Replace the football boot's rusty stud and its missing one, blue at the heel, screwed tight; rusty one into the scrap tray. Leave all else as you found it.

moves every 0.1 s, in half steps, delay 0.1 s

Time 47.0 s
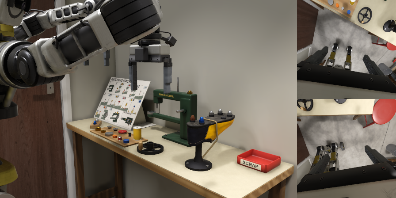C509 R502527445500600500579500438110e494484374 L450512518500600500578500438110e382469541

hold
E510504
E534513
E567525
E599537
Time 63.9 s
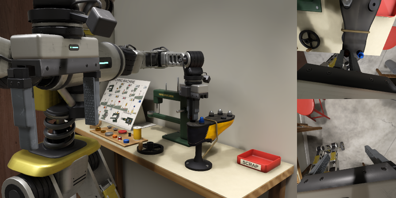C509 R472527341500600500457500410110e402484333 L542561497500600500559500419017e514507563

L500500500500396500500
L500500500500394500500
L500500500500394500500
L500500500500394500500
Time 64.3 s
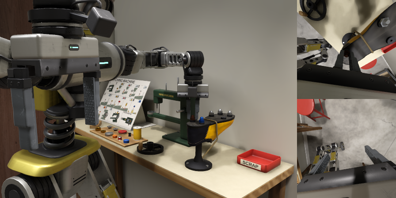C509 R472527341500600500457500410110e402484333 L542561497500600500600500497017e514507563

L500500500500394500500
L500500500500396500500
L502500499500396500500
L502500499500394500500
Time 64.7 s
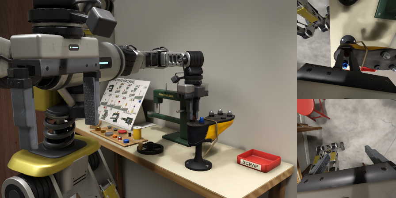C509 R472527341500600500457500410110e402484333 L542561497500600500579500562017e514507563

L502500499500394500500
L502500499500394500500
L502500499500394500500
L500500500500396500500
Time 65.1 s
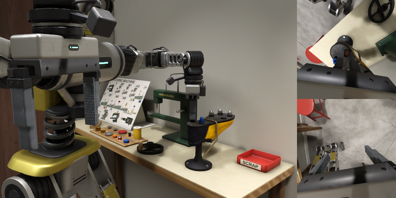C509 R472527341500600500457500410110e402484333 L542561497500600500499500600017e514507563

L500500500500396500500
L502500499500394500500
L502500499500394500500
L500500500500394500500
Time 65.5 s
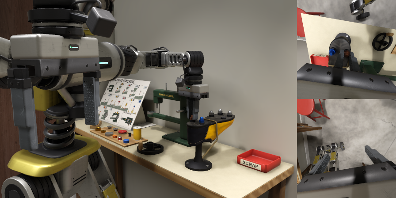C509 R472527341500600500457500410110e402484333 L542561497500600500435500576017e514507563

L500500500500394500500
L500500500500396500500
L500500500500402500510
L500500500500440500500
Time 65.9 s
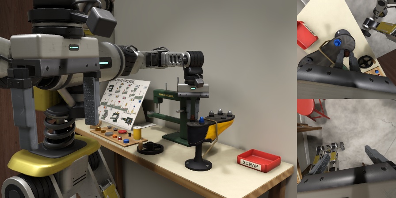C509 R472527341500600500457500410110e402484333 L542561497500600500400500497022e514507563

L500500500500480500500
hold
L500500500500508500500
L500500500500544500500
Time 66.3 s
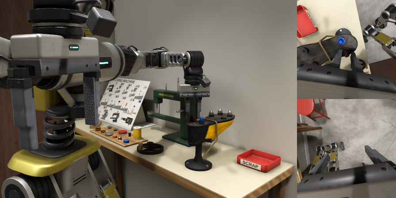C509 R472527341500600500457500410110e402484333 L542561497500600500400500491027e514507563

L500500500500584500500
L500502500500602500500
L500500500500606500500
L500500500500606500500
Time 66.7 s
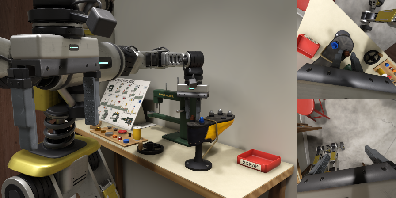C509 R472527341500600500457500410110e402484333 L542561497500600500419500558027e514507563

L500500500500604500500
L500500500500604500500
L500500500500606500500
L500500500500606500500
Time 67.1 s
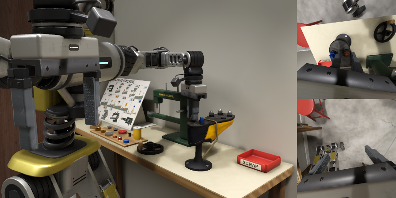C509 R472527341500600500457500410110e402484333 L542561497500600500485500599027e514507563

L500500500500606500500
L500500500500606500500
L500500500500604500500
L500500500500604500500
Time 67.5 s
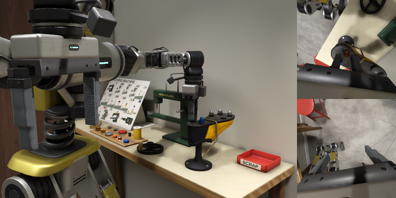C509 R472527341500600500457500410110e402484333 L542561497500600500561500579027e514507563

L500500500500606500500
L500500500500606500500
L500500500500604500500
L500500500500604500500
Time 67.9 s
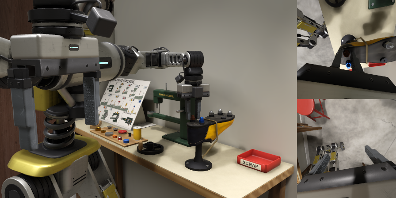C509 R472527341500600500457500410110e402484333 L542561497500600500599500511027e514507563

L500500500500606500500
L500500500500606500500
L500500500500604500500
L501500502500604500500
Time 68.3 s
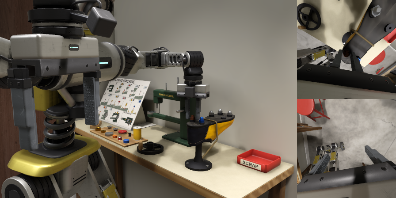C509 R472527341500600500457500410110e402484333 L542561497500600500583500444027e514507563

L501500502500606500500
L500500500500606500500
L500500500500604500500
L500500500501604502500
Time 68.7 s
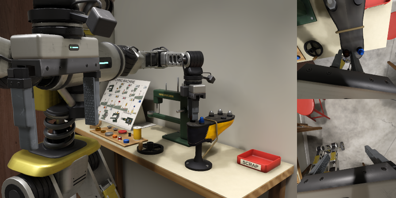C509 R472527341500600500457500410110e402484333 L542561497500600500517500401027e514507563

L500500500500598500500
L499500498500562500500
hold
hold
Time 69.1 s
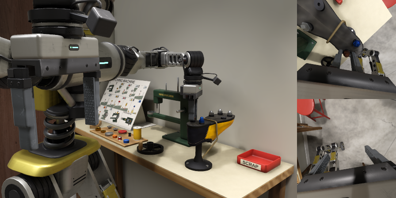C509 R472527341500600500457500410110e401484333 L542561497500600500460500408027e514507563

L501500502500500500473
hold
L500500500
hold
hold
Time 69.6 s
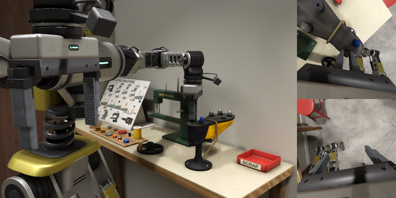C509 R472527341500600500457500410110e402484333 L542561497500600500460500408017e514507563

hold
L500500500500454500500
L500500500500410500500
L500500500500396500500
L500500500500396500500
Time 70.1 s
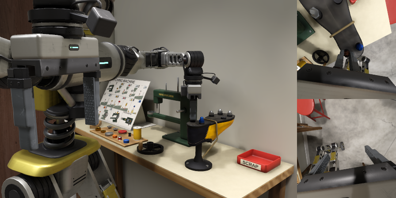C509 R472527341500600500457500410110e402484333 L542561497500600500513500401017e514507563

L500500500500396500500
L500500500500394500500
L500500500500394500500
L500500500500394500500
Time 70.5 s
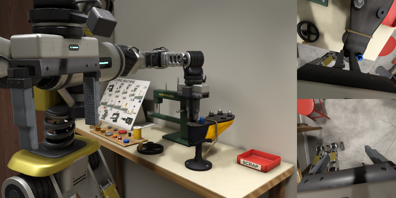C509 R472527341500600500457500410110e402484333 L542561497500600500580500441017e514507563

L500500500500394500500
L500500500500396500500
L500500500500396500500
L500500500500394500500
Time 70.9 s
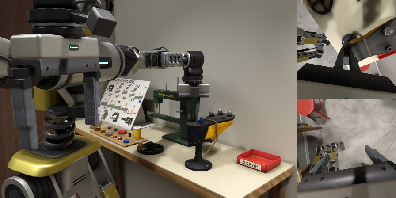C509 R472527341500600500457500410110e402484333 L542561497500600500599500517017e514507563

L500500500500394500500
L500500500500396500500
L500500500500396500500
L500500500500394500500
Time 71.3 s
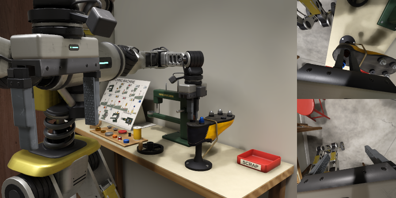C509 R472527341500600500457500410110e402484333 L542561497500600500565500576017e514507563

L500500500500394500500
L500500500500394500500
L500500500500394500500
L500500500500396500500
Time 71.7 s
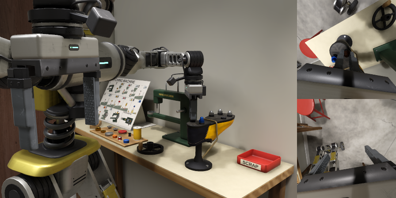C509 R472527341500600500457500410110e402484333 L542561497500600500479500598017e514507563

L500500500500396500500
L500500500500394500500
L500500500500394500500
L500500500500394500500
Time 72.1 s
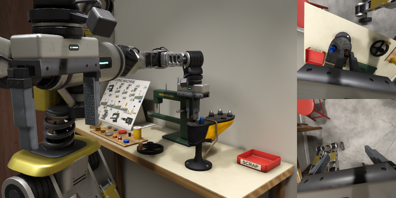C509 R472527341500600500457500410110e402484333 L542561497501600500415500553017e514507563

L500500500498394501500
L500500500498402501510
L500500500500440500500
L500500500500480500500
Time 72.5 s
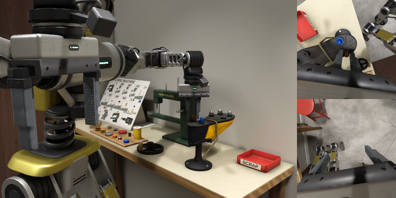C509 R472527341500600500457500410110e402484333 L542561497500600500400500492027e514507563

hold
L500500500500508500500
L500500500500546500500
L500500500500584500500
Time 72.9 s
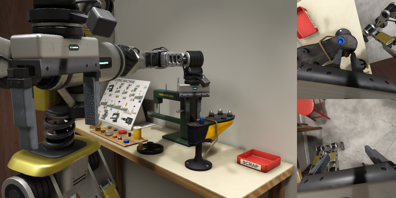C509 R472527341500600500457500410110e402484333 L542561497500600500400500503027e514507563

L500500500500602500500
L500500500500604500500
L500500500500604500500
L500500500500606500500
